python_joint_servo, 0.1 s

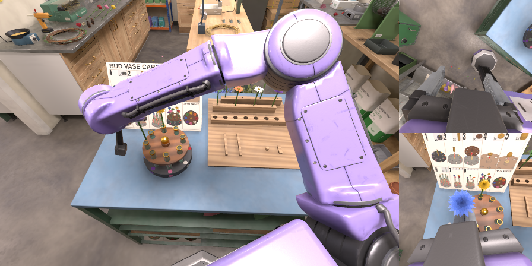R joints 130 7 62 97 -72 -85 123, 560 9 259, 67 -16 -73, -19 -98 4, 5. L joints 161 -17 -59 91 63 -115 -18, 374 454 442, 0 0 -100, 0 -100 0, 94. Torso joints 823. Base. Head -23 50. Camera 122 -28 636, 60 -25 -76, -38 -92 0
right.servo_j([2.270, 0.124, 1.084, 1.697, -1.252, -1.480, 2.149])
right.gripper.move(0.005)
left.servo_j([2.815, -0.297, -1.031, 1.582, 1.094, -1.999, -0.309])
left.gripper.move(0.094)
torso.move(0.823)
base.move(0.000, 0.000, 0.000)
head.move(-0.393, 0.867)

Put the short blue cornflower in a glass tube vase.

right.servo_j([2.263, 0.109, 1.083, 1.690, -1.263, -1.468, 2.152])
right.gripper.move(0.007)
left.servo_j([2.815, -0.297, -1.031, 1.582, 1.094, -2.000, -0.309])
